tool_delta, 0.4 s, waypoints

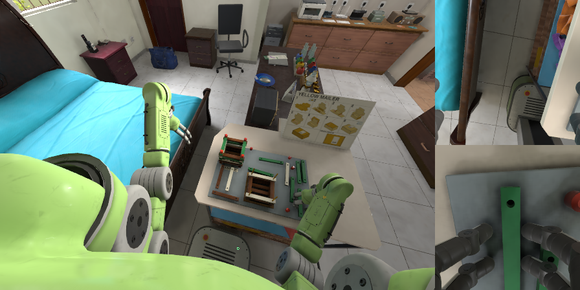R 416 753 178, 0 100 0, -96 0 28, 27, tips 19 -22 147, 18 22 147, -18 21 147, -18 -22 147. L -213 565 444, 0 100 0, 100 0 -9, 126, tips 18 74 147, 18 -74 147, -18 -74 147, -18 74 147. Base. Camera 779, 0 81 58, 100 0 0

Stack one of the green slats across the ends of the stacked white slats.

R499500502500500500485t500508500i500492500m500492500r500508500 L500500500 B500500500
